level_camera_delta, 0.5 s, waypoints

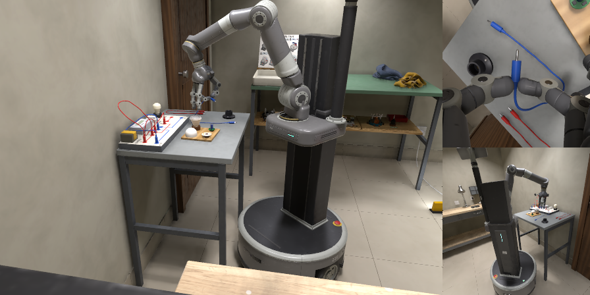R -57 458 1724, 30 95 5, -80 28 -54, 4, tips 0 -15 158, 30 95 176, 0 12 160, -30 94 176. Base. Camera 1396, 0 39 92, 100 1 0

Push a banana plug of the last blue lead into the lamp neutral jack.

R467501493525581504496t500509494i500500500m500485492r500501500 B500500500
